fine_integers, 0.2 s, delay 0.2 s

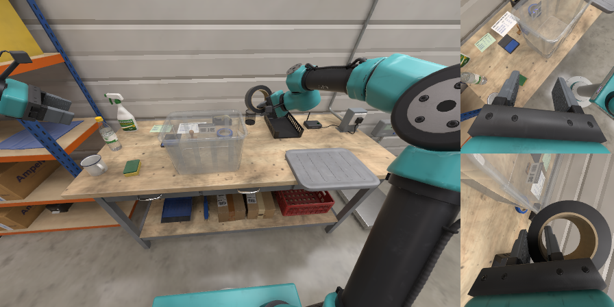R 695 -200 1214, 61 61 -50, 28 42 86, 27. L 507 440 1314, 51 -55 -66, -82 -54 -18, 60. Camera 54 -6 1510, 76 -6 -65, -8 -100 0
69513,-19986,121447,8055,22695,12531,2721,50732,44027,131357,22963,-13565,11586,5974

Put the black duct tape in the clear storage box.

69869,-15914,122909,10136,24230,13989,1,50728,44027,131362,22957,-13563,11590,5974
